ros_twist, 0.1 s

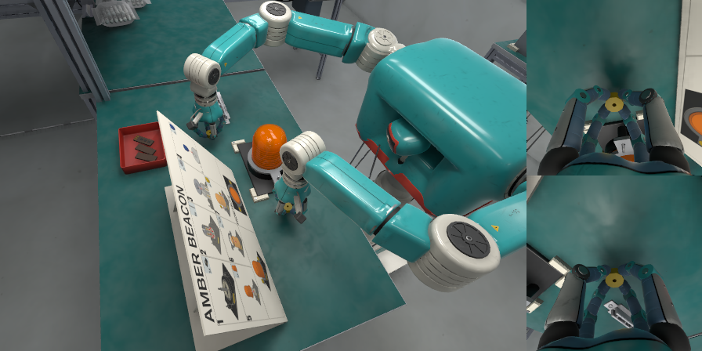R 586 -324 784, 0 0 -100, 0 -100 0, 19, tips 0 -16 123, 17 0 122, 0 16 123, -16 0 122. L 486 0 785, 0 0 -100, 91 41 0, 19, tips 0 17 123, 17 0 122, 0 -16 123, -16 0 122. Camera 733 271 1398, -30 -51 -81, -90 42 7

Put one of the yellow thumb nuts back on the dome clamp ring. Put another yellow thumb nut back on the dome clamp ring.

right_twist: {linear: {x: -0.004, y: 0.001, z: 0.182}, angular: {x: 0.00, y: 0.02, z: 0.09}}
right_gripper: {position: 0.004}
right_thumb: {thumb_x: 0.000, thumb_y: 0.000, thumb_z: 0.000}
right_index: {index_x: -0.010, index_y: 0.000, index_z: 0.000}
right_middle: {middle_x: 0.000, middle_y: -0.012, middle_z: -0.004}
right_ring: {ring_x: 0.000, ring_y: 0.000, ring_z: 0.000}
left_twist: {linear: {x: -0.015, y: -0.055, z: 0.137}, angular: {x: 0.00, y: 0.01, z: 0.18}}
left_gripper: {position: 0.004}
left_thumb: {thumb_x: 0.000, thumb_y: 0.000, thumb_z: 0.000}
left_index: {index_x: 0.000, index_y: 0.000, index_z: 0.000}
left_middle: {middle_x: 0.000, middle_y: 0.000, middle_z: 0.000}
left_ring: {ring_x: 0.000, ring_y: 0.000, ring_z: 0.000}
